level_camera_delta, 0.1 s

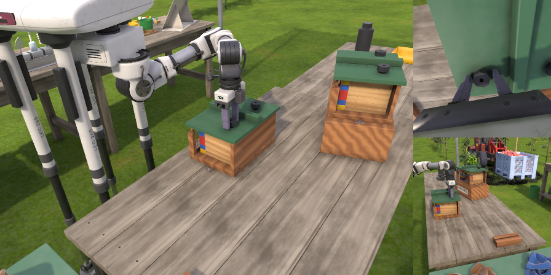R 53 504 896, 1 100 0, 55 0 84, 46. Base. Camera 672, -3 53 85, 100 5 0

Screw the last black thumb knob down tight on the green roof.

R500489499500500500500 B500500500
